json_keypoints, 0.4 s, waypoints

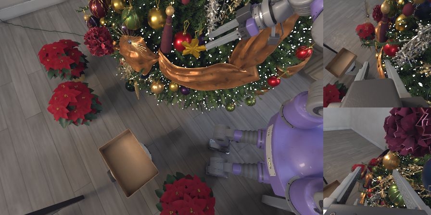R 392 -242 1286, 89 -13 -43, -8 -99 13, 80. L 413 -216 969, 64 -5 -77, -8 -100 0, 40. Camera 504 213 1356, 4 -38 -93, -97 -22 5
{"right": {"points": [284.5, -226.4, 1337.1, 395.8, -192.2, 1279.3, 387.9, -291.1, 1292.2]}, "left": {"points": [336.4, -210.0, 1061.0, 410.8, -246.3, 969.1, 415.9, -186.5, 969.2]}}

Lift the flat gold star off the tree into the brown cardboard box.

{"right": {"points": [284.9, -226.5, 1337.0, 396.2, -192.4, 1279.1, 388.3, -291.3, 1292.1]}, "left": {"points": [386.6, -214.2, 1002.0, 461.0, -250.6, 910.1, 466.0, -190.8, 910.1]}}
